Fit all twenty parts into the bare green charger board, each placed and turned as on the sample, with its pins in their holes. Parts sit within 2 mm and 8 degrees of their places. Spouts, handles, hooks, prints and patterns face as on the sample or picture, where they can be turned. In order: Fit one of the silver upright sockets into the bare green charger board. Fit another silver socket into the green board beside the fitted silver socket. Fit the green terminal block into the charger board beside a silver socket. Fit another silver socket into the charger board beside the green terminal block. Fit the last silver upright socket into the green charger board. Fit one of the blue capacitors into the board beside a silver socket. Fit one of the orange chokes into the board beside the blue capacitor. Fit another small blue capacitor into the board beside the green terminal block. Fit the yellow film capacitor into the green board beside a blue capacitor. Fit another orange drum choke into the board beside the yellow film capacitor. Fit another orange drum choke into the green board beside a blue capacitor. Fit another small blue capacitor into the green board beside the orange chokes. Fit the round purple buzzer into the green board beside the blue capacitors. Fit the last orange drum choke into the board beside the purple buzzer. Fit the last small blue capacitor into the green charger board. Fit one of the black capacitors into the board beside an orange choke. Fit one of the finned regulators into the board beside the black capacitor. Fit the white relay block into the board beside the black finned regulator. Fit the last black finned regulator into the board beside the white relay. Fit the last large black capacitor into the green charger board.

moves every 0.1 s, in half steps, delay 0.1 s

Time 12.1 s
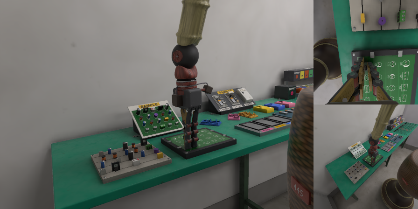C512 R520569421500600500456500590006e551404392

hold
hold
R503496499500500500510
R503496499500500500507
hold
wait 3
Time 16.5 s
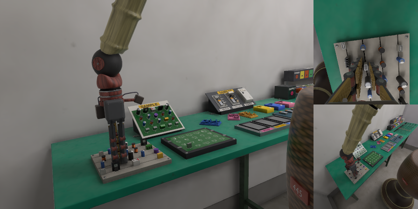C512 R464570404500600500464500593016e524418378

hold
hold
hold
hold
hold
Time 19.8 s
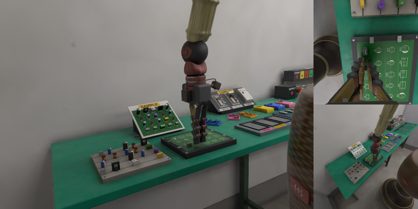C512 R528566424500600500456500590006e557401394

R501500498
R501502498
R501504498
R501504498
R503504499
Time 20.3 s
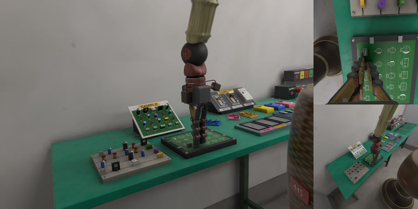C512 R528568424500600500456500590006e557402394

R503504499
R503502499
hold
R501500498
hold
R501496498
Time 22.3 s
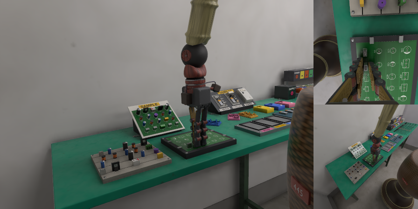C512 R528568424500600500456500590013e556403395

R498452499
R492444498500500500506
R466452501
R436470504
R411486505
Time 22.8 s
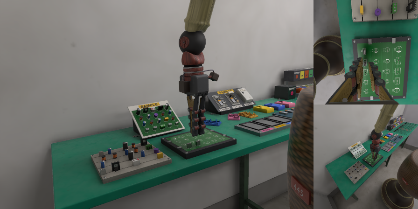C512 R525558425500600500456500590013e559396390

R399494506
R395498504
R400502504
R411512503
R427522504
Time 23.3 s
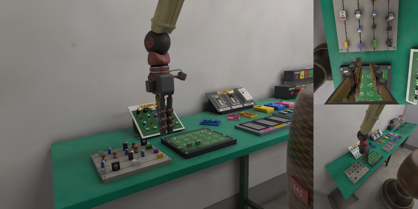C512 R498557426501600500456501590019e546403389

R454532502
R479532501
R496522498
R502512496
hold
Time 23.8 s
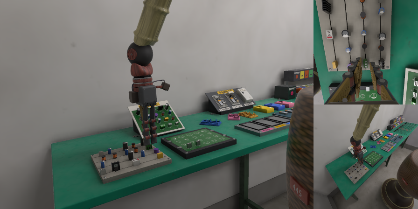C512 R487565427501600500456501590019e538411391

hold
hold
R503504499
R503512499
R501516498
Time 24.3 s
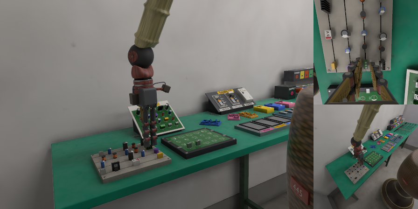C512 R487567427500600500456500590019e537412391

R501512498
R502506496
hold
hold
R503496499502500501487
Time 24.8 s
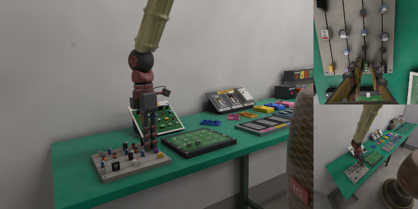C512 R486570427500600500456500590019e536415392

hold
hold
hold
hold
hold
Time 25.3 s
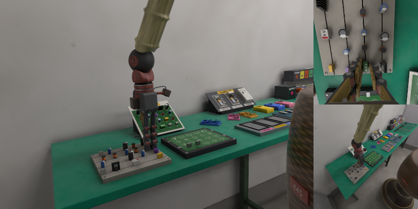C512 R487570427500600500456500590014e536414392

hold
hold
hold
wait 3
R501482498
R504466497
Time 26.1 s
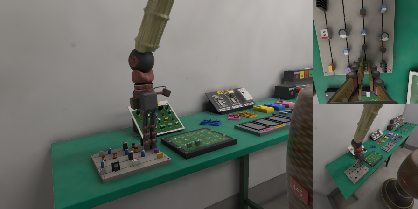C512 R487570427500600500456500590009e536414392

R510452498
R528450498
R558458500
R589474501498498499500
R606488501
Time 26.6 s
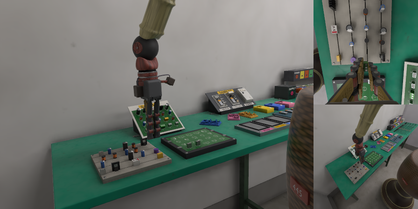C512 R493559427500600501456499590009e543406390

R611494501
R614498500
R611498501
R605506500
R591514500
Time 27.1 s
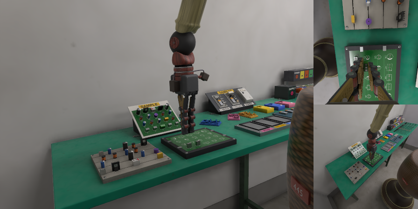C512 R522558428499600500455500589009e558398392

R563526500
R531530500
R512526499
R503514499
R502504496
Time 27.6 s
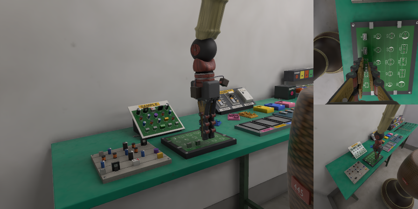C512 R536565428500600500455501589009e562400396

R502498496
hold
hold
hold
R501500498
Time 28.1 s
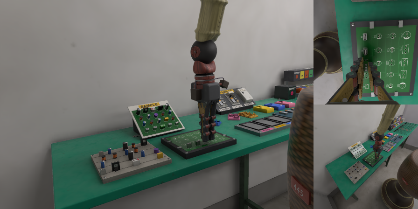C512 R536566428500600500455500589009e562401396

R501502498
R503504499
R503504499
R502504496
R502506496
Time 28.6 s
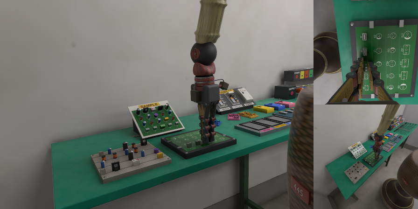C512 R536568428500600500455500589009e561402397

hold
R501496498
hold
hold
hold
hold
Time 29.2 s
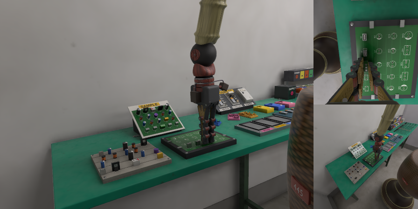C512 R536568428500600500455500589009e561402398

hold
R503498499500500500510
R503498499500500500506
hold
hold
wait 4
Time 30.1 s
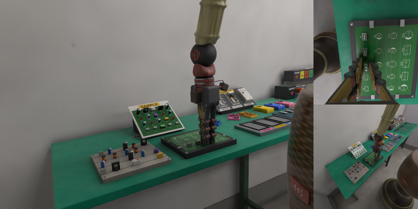C512 R536568429501600500455500589016e561403398

R502482496
R501468498
R495456497
R484450497
R456458494
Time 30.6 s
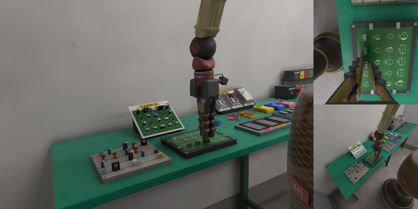C512 R535562428500600500455500589016e563399395

R428474492
R409490491500502500500
R400494491
R399496488
R397496487
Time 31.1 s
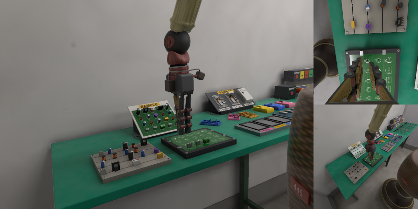C512 R513557426501600500456500590016e555398390

R400498486499502502500
R399496488
R399496488501502503500
R397496487501502503500
R397496487
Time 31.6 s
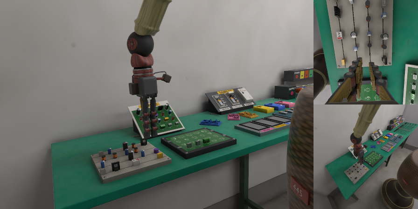C512 R485557423501600500458500591016e541406387

R398496490
R399500488499502502500
R401502489
R411510490
R427520491
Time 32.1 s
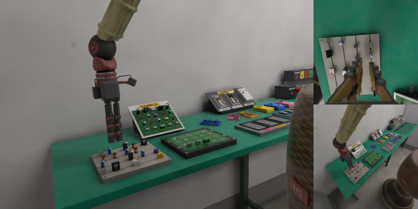C512 R457558420501600500459501591016e527417385

R453526492501502503500
R475526497
R493518496
R501510498
hold
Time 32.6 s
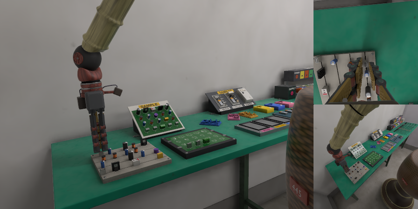C512 R447565419501600500460500591016e519427384

R504500497
hold
hold
R501504498
R504512497
R504516497
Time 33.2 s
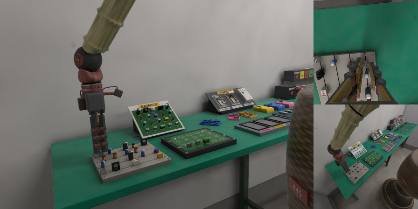C512 R447566419500600500460500591016e519428385

R503512499
R501504498
R501498498
R501496498500500500484
hold
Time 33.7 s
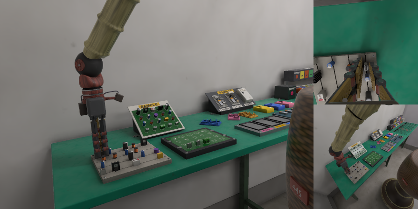C512 R447570419500600500460500591016e518430385

hold
hold
hold
hold
hold
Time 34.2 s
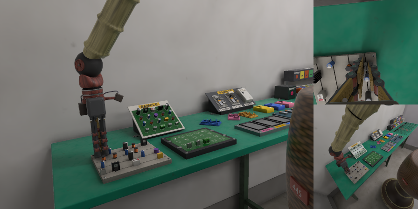C512 R447570419501600500460500591007e518430385

hold
hold
hold
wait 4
R502484496
R504470497
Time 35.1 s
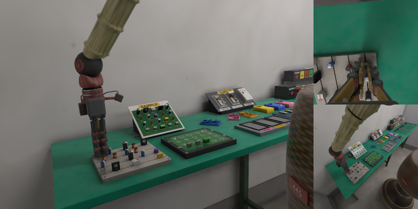C512 R447570419501600500460500591006e518430385

R505452498
R513446500
R540454504500498500500
R568470507
R591484509
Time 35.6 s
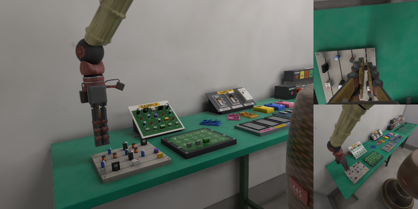C512 R451560420500600500459500591006e523421384

R601490512
R606494512
R606496512501498498500
R606498512
R604496511
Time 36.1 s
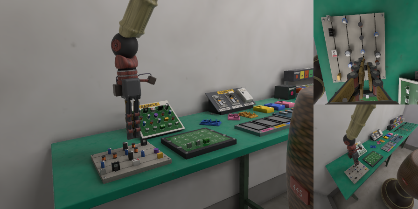C512 R477558423499600500458500591006e536409386

R604496511
R606496512
R606496512499498497500
R606496512
R606496512
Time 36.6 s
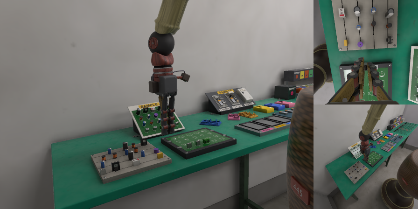C512 R505558427500600500457500590006e550401390

R607498510
R604498511501498498500
R601502512
R590510511
R574520508
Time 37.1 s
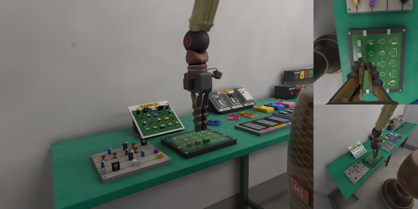C512 R533558431500600499456500590006e564396393

R545528504
R517530502
R503524499
R501514498502498501500
hold
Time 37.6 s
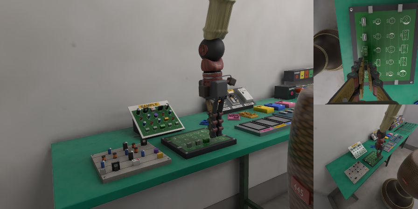C512 R544565432501600499456501590006e567400399

R504498497
hold
hold
hold
hold
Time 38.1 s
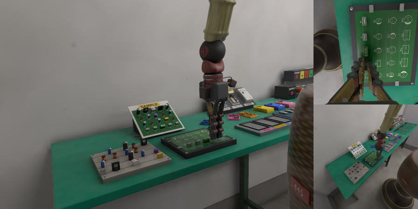C512 R544566432500600500456500590006e567401399

R501498498
R503500499
R503502499
R501504498
R501506498
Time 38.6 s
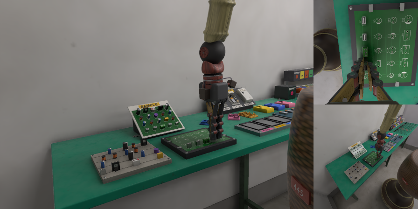C512 R544567432500600500456500590006e567401399

R501506498
R503504499
hold
hold
R501496498
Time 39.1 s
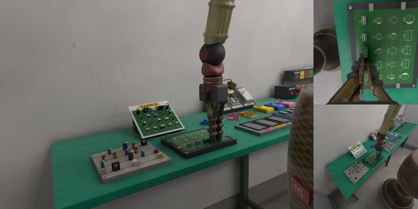C512 R544568432500600500456500590006e566402400

hold
hold
hold
R503496499500500500510
R503498499500500500507
R501498498
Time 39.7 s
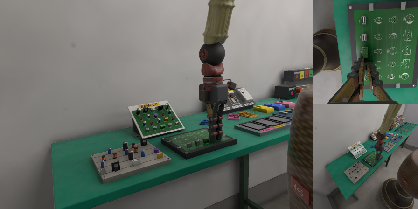C512 R544568432501600500456500590006e566402400

hold
hold
hold
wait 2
R503484499
R504470497
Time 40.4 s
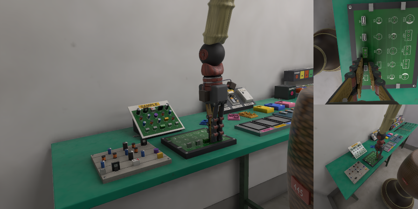C512 R544569432500600500456500590013e566402400

R499454497
R492446494500502500503
R467452481
R443470467500500500500
R420484459500498500500
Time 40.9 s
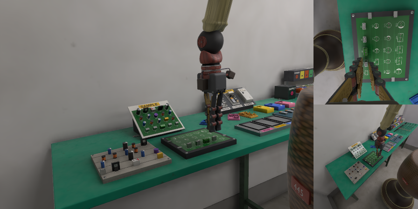C512 R541558431500600500457500590013e568395393

R408492455
R406496451
R406498451
R408498451
R406498451
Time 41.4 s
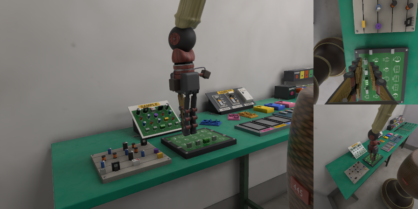C512 R517556419501600501456500590016e556396385

R406498451
R406498451
R406496451499498502500
R406496451
R406498451
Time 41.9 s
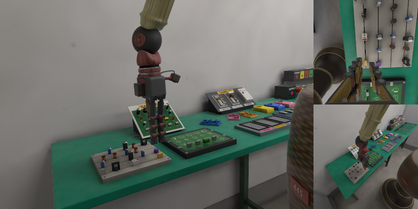C512 R491556406501600501455500589016e542401377

R406498451
R406500451
R409502453
R422512459
R439522470
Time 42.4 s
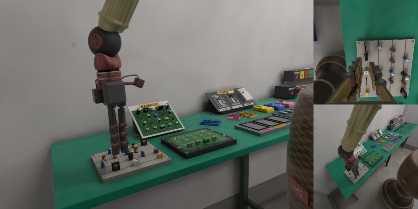C512 R465557393501600501455500589016e529408370

R467532481
R490534493
R502524501
R504512502
hold
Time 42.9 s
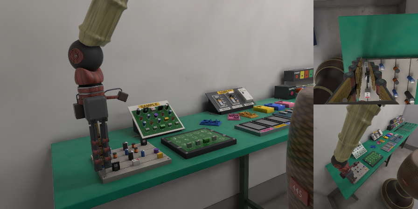C512 R456565388501600500455500589016e522416368

R503500499
hold
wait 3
R502498501
hold
hold
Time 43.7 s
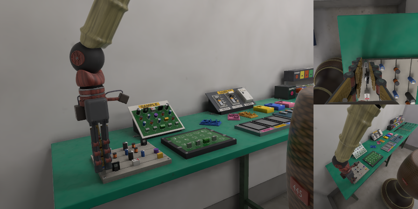C512 R456566389500600500455500589016e522417368

R503496499
hold
R503498499
R503504499500498500500
R503512499
R501514498
R501512498
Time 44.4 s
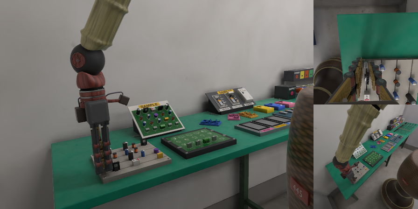C512 R456567389501600500454500589016e521418368

hold
R503500499
R502498501500500500483
hold
hold
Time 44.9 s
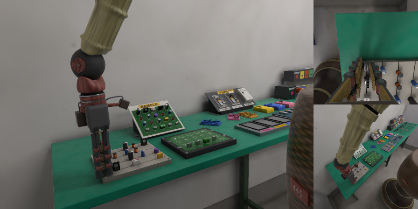C512 R456570389501600500454500589016e520420369

hold
hold
hold
hold
hold
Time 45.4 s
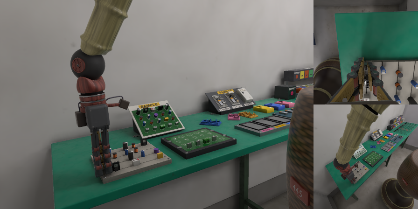C512 R456570389501600500454500589007e520420369

hold
hold
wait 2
R503484499
R503468499
R501448498
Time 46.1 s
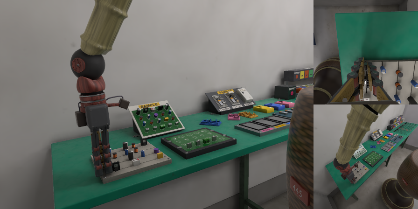C512 R456569389501600500454500589006e521419369

R504436500
R524444510
R549460522
R572478535
R590488544
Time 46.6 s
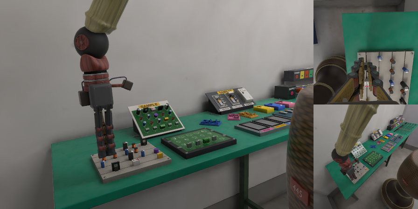C512 R461556391500600500454500589006e528409368

R597494548
R597494548500502500500
R596496545
R596498545
R598498546
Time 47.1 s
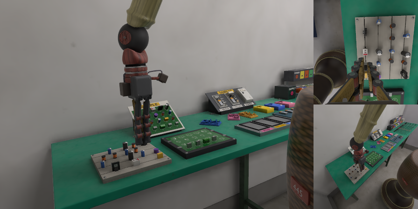C512 R486555403499600499455500589006e541401376

R598496546
R598496546
R596496545
R596498545
R596498545
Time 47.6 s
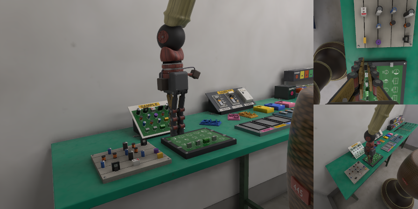C512 R512555416499600499455500589006e555396383

R598496546501502498500
R598496546
R596500545
R594506544
R582520538
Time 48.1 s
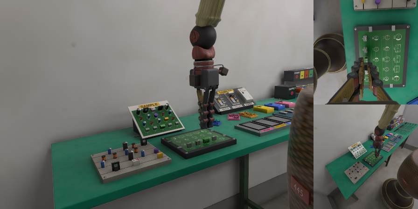C512 R538555429499600499456501590006e568394391

R565534530
R539540519
R516536508
R504526500503500499500
R501514498
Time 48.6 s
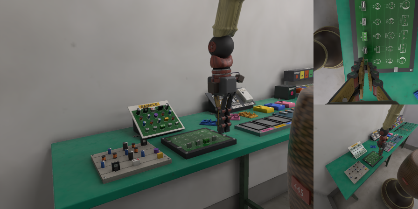C512 R552564436500600499456501590006e573399400

hold
hold
hold
R501498498
R501502498
